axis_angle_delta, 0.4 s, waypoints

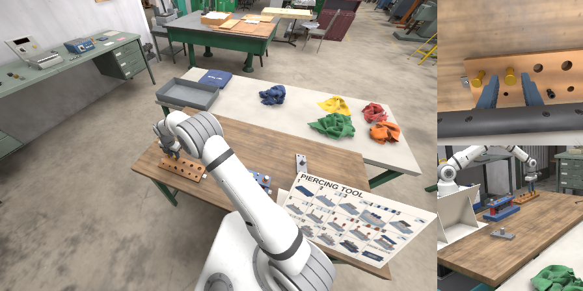R 316 616 66, 0 -1 -100, 5 -100 1, 34. Base. Camera -8 182 766, 56 26 -78, 42 -91 0

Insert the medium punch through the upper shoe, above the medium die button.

position: 0.0 0.0 0.0; gripper: 0.0
base: 0.0 0.0 0.0
